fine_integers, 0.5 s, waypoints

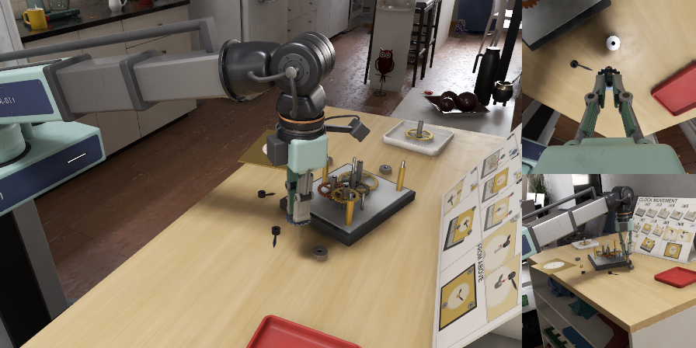R 761 73 104, 0 0 -100, 77 -64 0, 11. Base. Camera 996 -444 489, -44 75 -50, 87 50 -1
76145,7294,10368,-28412,-13285,-4,1068,0,0,0

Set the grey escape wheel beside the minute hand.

75627,5900,5568,-28454,-13295,20,0,-3,-17,0
